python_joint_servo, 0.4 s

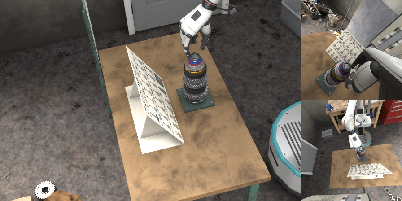R joints 13 26 77 12 56 -62, 764 -68 287, 0 0 -100, 93 36 0, 31, tips 21 31 176, 19 106 179, 9 62 105, -14 57 94, -30 55 85. Torso joints 492. Camera 1064 1257 1510, -4 -66 -75, -98 15 -9
arm.servo_j([0.228, 0.458, 1.337, 0.208, 0.986, -1.082])
arm.gripper.move(0.031)
arm.move_thumb(0.021, 0.031, 0.176)
arm.move_index(0.019, 0.106, 0.179)
arm.move_middle(0.009, 0.062, 0.105)
arm.move_ring(-0.014, 0.057, 0.094)
arm.move_little(-0.030, 0.055, 0.085)
torso.move(0.492)

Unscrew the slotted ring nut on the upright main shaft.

arm.servo_j([0.166, 0.379, 1.456, 0.209, 0.913, -1.013])
arm.gripper.move(0.033)
arm.move_index(0.021, 0.107, 0.178)
arm.move_little(-0.030, 0.055, 0.084)
